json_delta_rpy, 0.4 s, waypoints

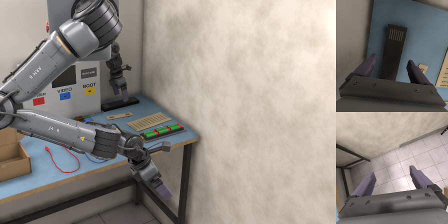R 218 -316 203, 53 11 -84, 16 -99 -3, 94. L 226 670 57, 19 8 -98, 39 -92 0, 86. Base. Camera -37 -1276 969, 24 86 -45, 97 -24 6

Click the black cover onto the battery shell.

{"right": {"position": {"x": 0.1, "y": -0.5, "z": 0.1}}, "left": {"position": {"x": 8.0, "y": 3.5, "z": -37.1}, "rotation": {"roll": 0.4, "pitch": 0.0, "yaw": -0.4}, "grip": 0.51}}
